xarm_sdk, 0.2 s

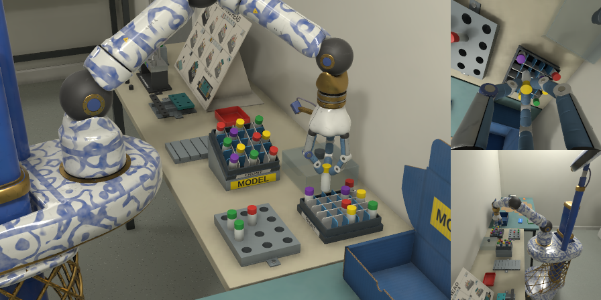R 442 -347 131, -1 0 -100, 94 -35 -1, 15, tips 0 -15 147, 14 9 146, -13 7 146. Base. Camera -450 -1193 818, 52 71 -47, 80 -60 -2
arm.set_servo_cartesian([442.2, -347.4, 131.2, -179.6, 0.1, 69.5])
arm.set_gripper_position(90)
arm.move_thumb(0.0, -15.2, 146.6)
arm.move_index(14.3, 8.5, 146.5)
arm.move_middle(-12.8, 7.3, 146.3)
base.move(0.0, 0.0, 0.0)

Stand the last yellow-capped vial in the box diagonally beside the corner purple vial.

arm.set_servo_cartesian([442.4, -347.8, 112.7, -179.3, -0.4, 69.5])
arm.set_gripper_position(0)
arm.move_thumb(0.0, -5.9, 142.4)
arm.move_index(3.1, 0.7, 140.4)
arm.move_middle(-2.5, 1.2, 141.0)
base.move(0.0, -0.1, 0.0)
